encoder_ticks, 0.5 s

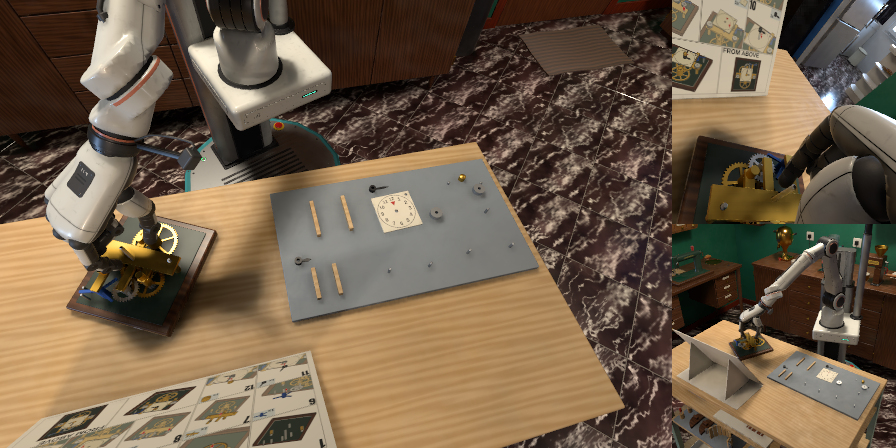R joints 39 8 114 -51 37 55, 475 -420 85, 0 -3 -100, 29 -96 3, 28, tips 21 33 177, 21 100 178, 9 64 89, -14 61 80, -32 59 72. Torso joints 391. Base. Camera 870 -300 661, -38 30 -87, 55 83 5
2497,2141,3341,1468,2466,2675,28,21,33,177,21,100,178,9,64,89,-14,61,80,-32,59,72,391,0,0,2048

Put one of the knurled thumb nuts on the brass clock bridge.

2496,2106,3301,1518,2535,2573,26,22,32,177,22,100,178,9,61,102,-14,57,90,-30,56,81,391,0,0,2048
